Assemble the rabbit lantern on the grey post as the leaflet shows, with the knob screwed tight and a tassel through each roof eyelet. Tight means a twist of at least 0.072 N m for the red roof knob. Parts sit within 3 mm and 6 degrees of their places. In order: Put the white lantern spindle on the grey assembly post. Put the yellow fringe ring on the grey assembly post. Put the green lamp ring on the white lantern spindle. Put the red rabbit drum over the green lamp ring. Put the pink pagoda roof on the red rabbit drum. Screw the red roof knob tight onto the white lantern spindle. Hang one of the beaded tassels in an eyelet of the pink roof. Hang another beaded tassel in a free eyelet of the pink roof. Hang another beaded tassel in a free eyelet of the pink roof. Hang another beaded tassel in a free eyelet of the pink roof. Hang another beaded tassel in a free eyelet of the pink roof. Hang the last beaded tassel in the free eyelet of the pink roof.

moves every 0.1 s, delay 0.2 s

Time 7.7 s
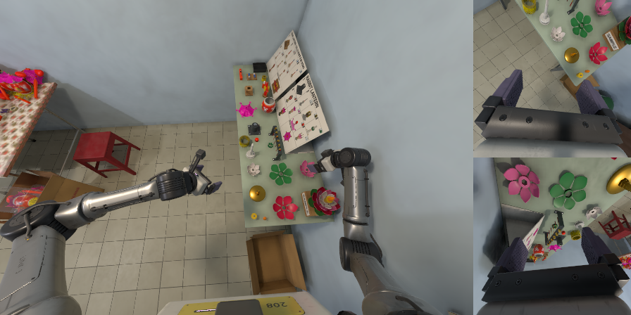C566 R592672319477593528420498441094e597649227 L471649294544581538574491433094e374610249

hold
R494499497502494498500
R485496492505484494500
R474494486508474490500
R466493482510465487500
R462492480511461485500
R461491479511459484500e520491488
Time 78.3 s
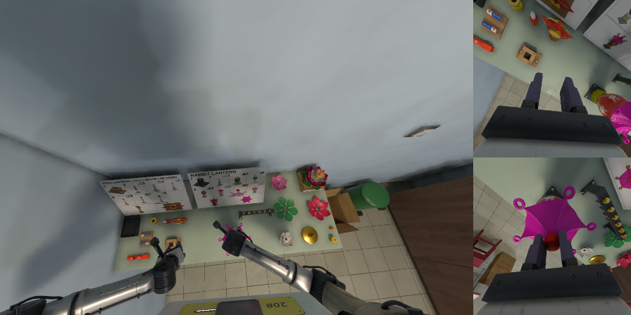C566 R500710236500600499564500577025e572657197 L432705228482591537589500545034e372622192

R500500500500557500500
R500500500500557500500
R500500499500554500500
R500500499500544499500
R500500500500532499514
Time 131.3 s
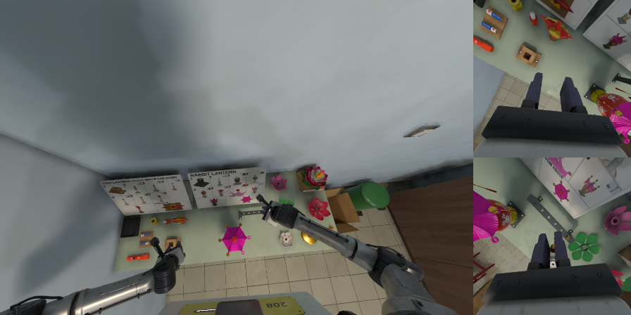C566 R535700264468593518548500588012e619639217 L432705228482591537590500545034e372622192

R473473461500496501500
R472480458499496500500
R470491456500496500500
R470502456500496500500
R471509456500496500500
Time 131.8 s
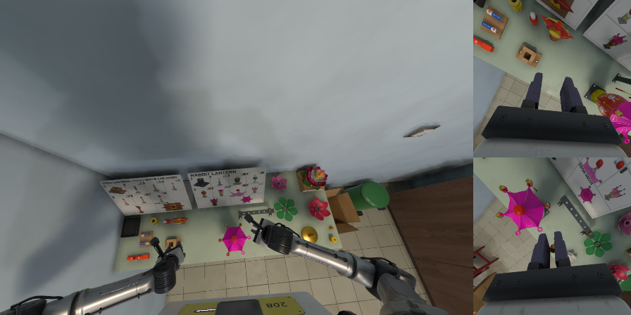C566 R520688242466593515542500591012e613644209 L432705228482591537589500545034e372622192

R474509459500497500500
R479505467500497500500
R485500477
R492499489
hold
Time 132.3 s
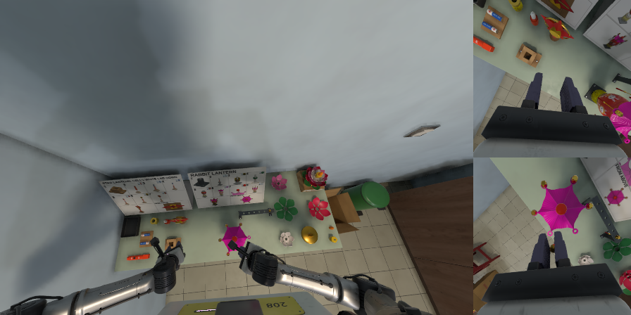C566 R508691223465593514536500593012e603648198 L432705228482591537589500545034e372622192

R500500499
hold
R500501500
R499505500500499500500
R499510500
R499513499500499501500
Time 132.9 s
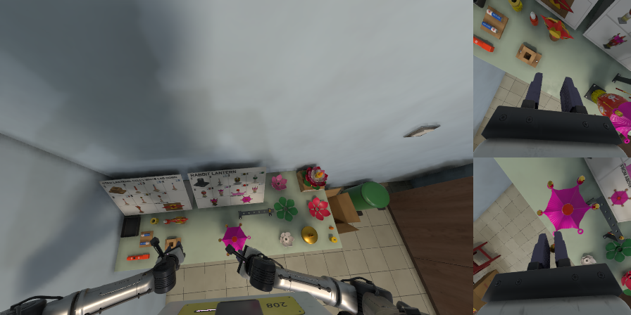C566 R507691222465593514536500593012e603649197 L432705228482591537590500545034e372622192

R500515499
R501520500
R500525500
R500529500
R500530500
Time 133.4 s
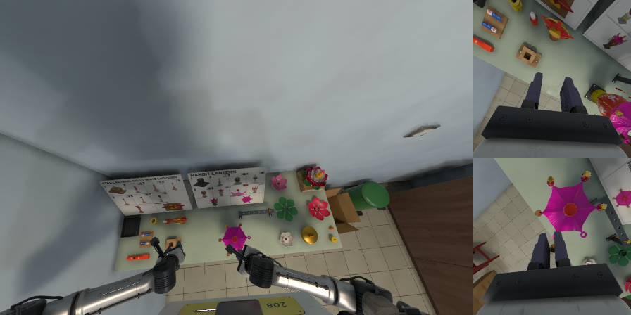C566 R507700222465593513535500594012e602649197 L432705228482591537590500545034e372622192

R500525500
R500517500
R501509500
R500504500500500500514
R500501500500500500512
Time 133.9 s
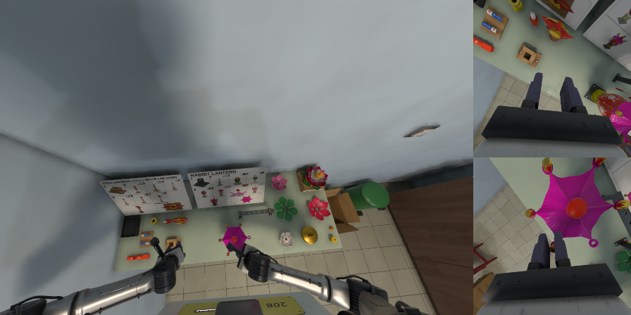C566 R507713222465593513535500594012e600650197 L432705228482591537589500545034e372622192

hold
hold
hold
hold
hold
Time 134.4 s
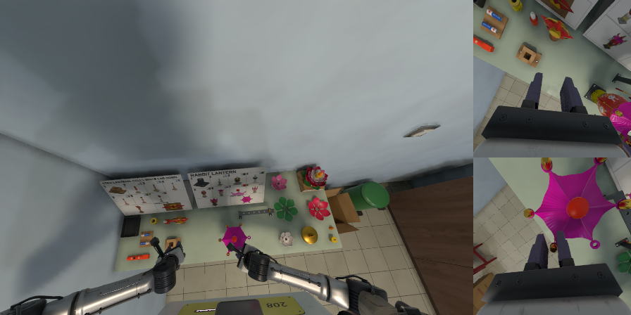C566 R507713222464593513535500594024e600650197 L432705228482591537590500545034e372622192

hold
R505489499e507497503
R511479501500502500503
R522482515499508499500
R528491530498515498500
R531494540499520498500
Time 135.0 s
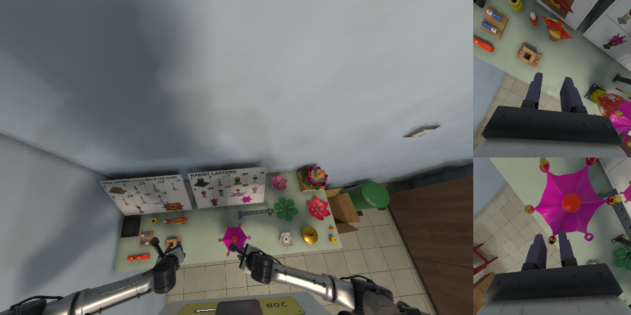C566 R512707224466593514540501592024e605648198 L432705228482591537590500545034e372622192

R532495542499521498503
R532499542499520499495
R531506543500520499500
R529515541501520499500
R527523538501519500505
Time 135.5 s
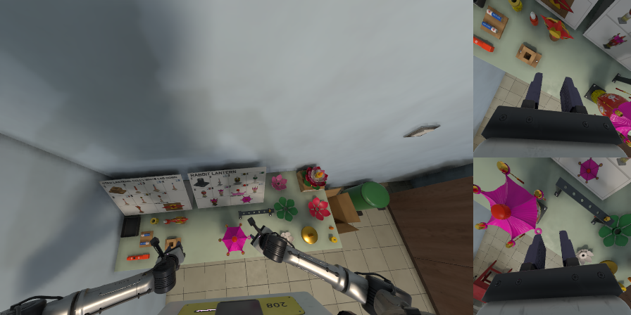C566 R529706246475594523570501571027e611644200 L433705228482591537590499545034e372622192

R527529536501517500500
R525531534501516500500
R524530532502516501500
R522526530502515501500
R519519525501512500500e494504509
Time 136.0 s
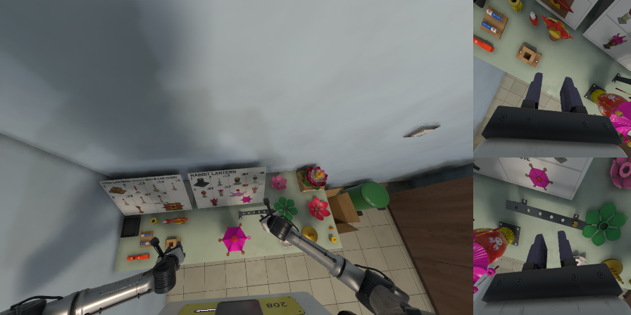C566 R542721265484593532589500545022e608646203 L432705228482591537589500545034e372622192

R514512519501509500500
R508505510501505500500
hold
R500500500
hold
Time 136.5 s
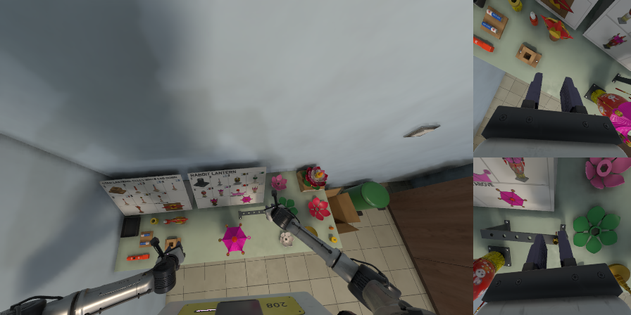C566 R549727274488593535595500532022e606648205 L432705228482591537590500545034e372622192

R500502500
R500510500
R501518500
R501519501
R502516501
R501510501
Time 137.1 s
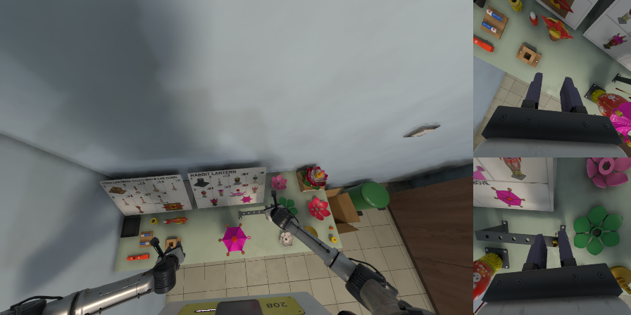C566 R549732274488593535595500532022e603649206 L432705228482591537590500545034e372622192

hold
hold
R500500500500501500486
hold
hold
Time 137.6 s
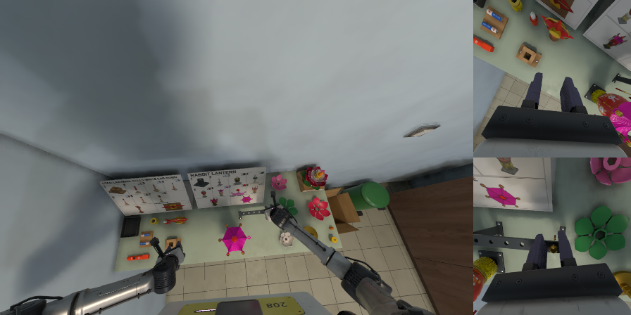C566 R549736274488593535595500532022e602650207 L432705228482591537590500545034e372622192

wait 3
R500500500500500500496
hold
hold
R500487500
R500472500
R501459500
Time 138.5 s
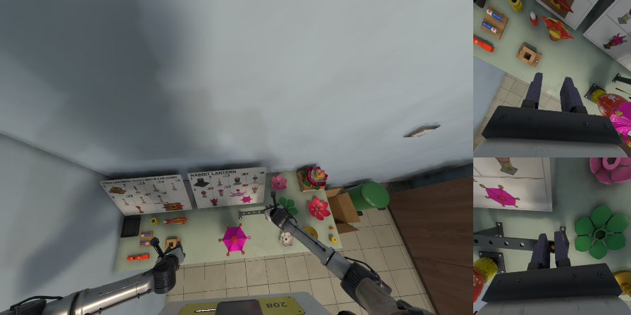C566 R549735274488593535595500531012e603649206 L432705228482591537590500545034e372622192

R500452499
R498448498
R496448496500499500500e518489499
R487452487500495500500e514491500
R478459478500490500500
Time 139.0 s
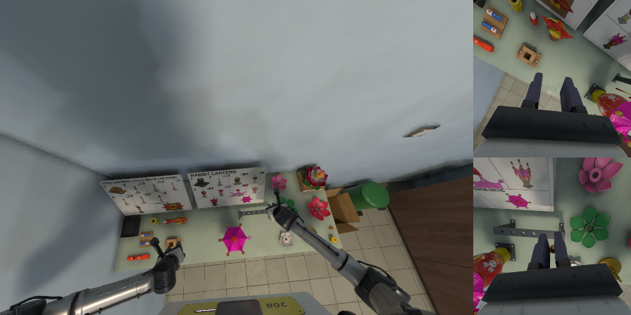C566 R549711273488593535595500532012e613644204 L432705228482591537590500545034e372622192

R469471469499485500500
R464482464499482500500
R461489462500482500500
R461492461500482500500
R462493462500482500500
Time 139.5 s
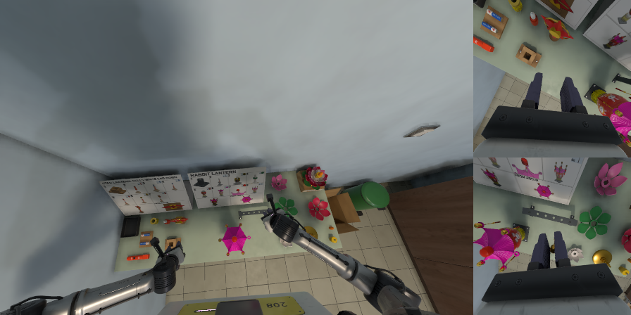C566 R535695259481593531585500553012e612644202 L432705228482591537590500545034e372622192

R465493465500484501500
R472494471500487501500
R480496479500491501500
R490498490500495500500
hold
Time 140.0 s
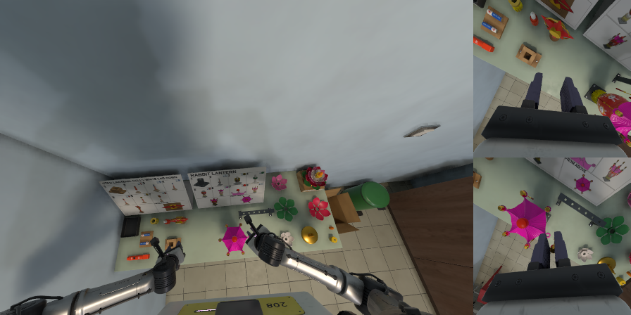C566 R517691241472593525567500575012e605648199 L432705228482591537589500545034e372622192

R500500500
hold
hold
hold
R499506501
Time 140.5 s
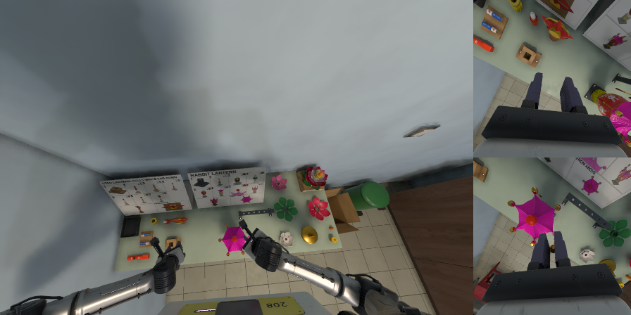C566 R515691239471593524565500576012e605648198 L432705228482591537590500545034e372622192

R499511501
R499513500
R500515500
R500520500
R500525500
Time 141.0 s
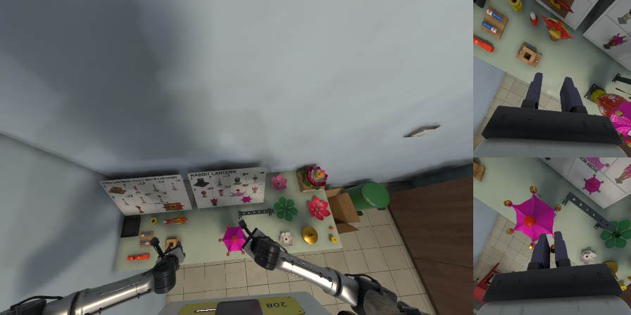C566 R515696240471593524565500576012e604648198 L432705228482591537590500545034e372622192

R500529500e498502502
R500530499e497502503
R500525500
R500518500
R500510500
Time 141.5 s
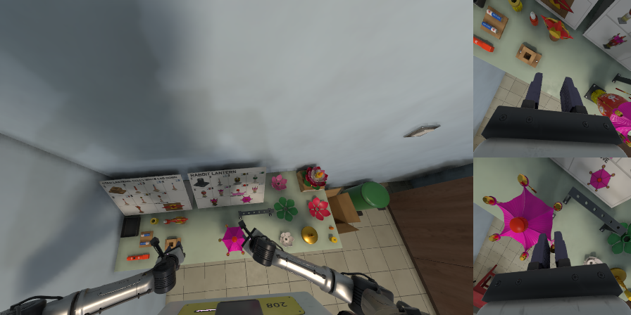C566 R515711240471593524565500576012e602649199 L432705228482591537590500545034e372622192

hold
hold
hold
R501500500500500500514
R501501500500500500512
hold
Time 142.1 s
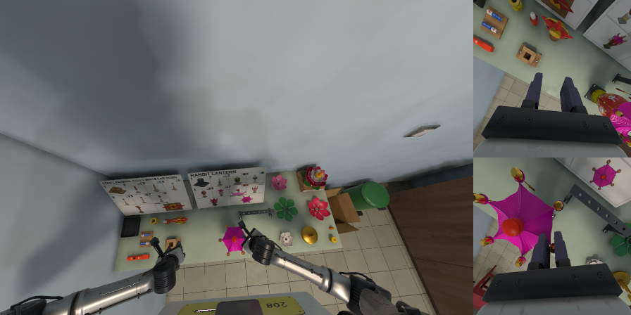C566 R515713240471593524565500576012e602649199 L432705228482591537590500545034e372622192

R499500500
R499500500
hold
R502495499
R505486497
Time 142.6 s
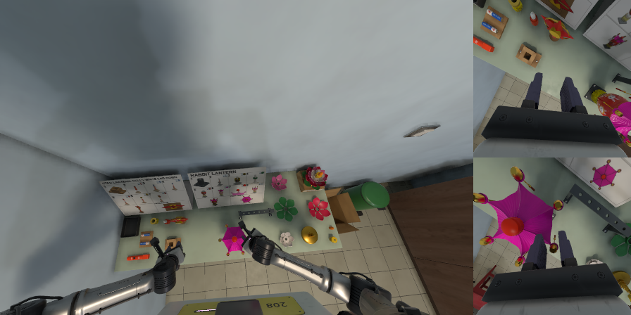C566 R515713240471593524565500576024e602649199 L432705228482591537590500545034e372622192

R514480495
R525479496
R535482498
R541487501
R543491502
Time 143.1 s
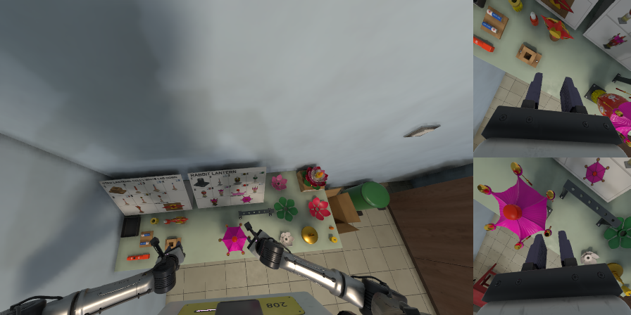C566 R525704238471593524565500576024e612643197 L432705228482591537590500545034e372622192

R540493501
R534494501
R526496501
R516497501
hold
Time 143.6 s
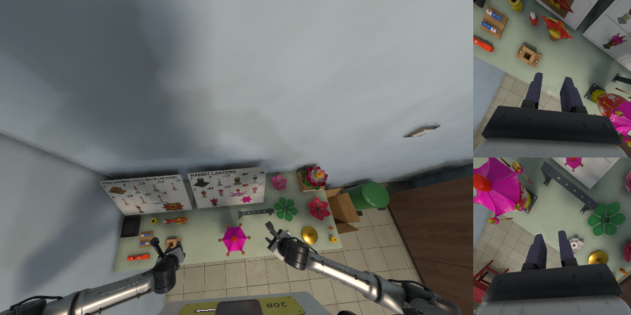C566 R544700239471593524565500576024e629630198 L433705228482591537590499545034e372622192

R501500500
hold
hold
hold
hold
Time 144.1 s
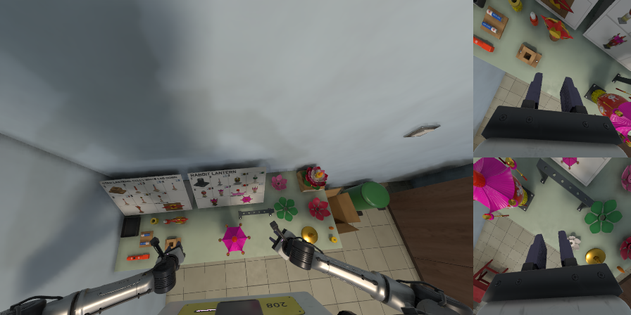C566 R546700239471593524565500576024e630629198 L432705228482591537590500545034e372622192

hold
hold
hold
hold
hold
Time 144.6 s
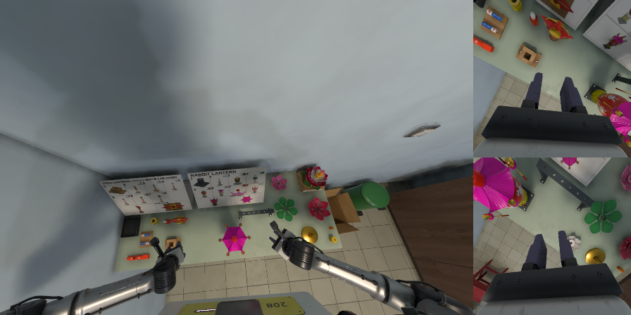C566 R546700239471593524565500576024e630629198 L432705228482591537590500545034e372622192

done
